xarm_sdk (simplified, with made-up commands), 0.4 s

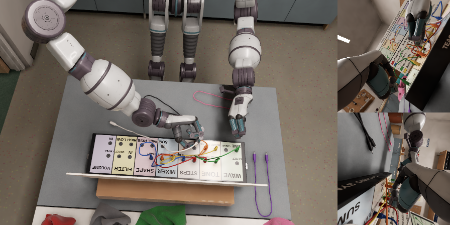R 677 112 104, 69 57 -46, -61 79 6, 0, tips 25 43 133, 27 68 136, 9 56 78. L 644 282 122, 79 25 -56, -61 41 -68, 0, tips 24 -46 133, 27 -71 135, 9 -54 93. Base. Camera 1063 -10 1194, -43 0 -90, -5 100 3
right.set_servo_cartesian([676.9, 112.2, 103.8, 172.1, 62.5, -149.4])
right.set_gripper_position(0)
right.move_thumb(25.0, 42.7, 133.4)
right.move_index(27.4, 67.8, 135.7)
right.move_middle(8.7, 55.5, 78.0)
left.set_servo_cartesian([644.4, 282.3, 121.8, -129.3, 28.2, -93.7])
left.set_gripper_position(0)
left.move_thumb(24.4, -45.6, 133.3)
left.move_index(27.2, -70.9, 135.4)
left.move_middle(8.7, -54.2, 93.1)
base.move(0.0, 0.0, 0.0)

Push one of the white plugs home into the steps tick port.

right.set_servo_cartesian([678.6, 110.8, 99.1, 177.1, 65.8, -144.8])
right.move_thumb(25.3, 47.6, 131.5)
right.move_index(28.3, 62.4, 132.3)
right.move_middle(8.7, 55.6, 78.0)
left.set_servo_cartesian([644.4, 282.3, 121.5, -129.3, 28.2, -93.7])
left.move_thumb(23.7, -45.3, 133.9)
left.move_index(27.2, -70.8, 135.4)
left.move_middle(8.7, -54.2, 93.2)
base.move(0.0, 0.1, 0.0)
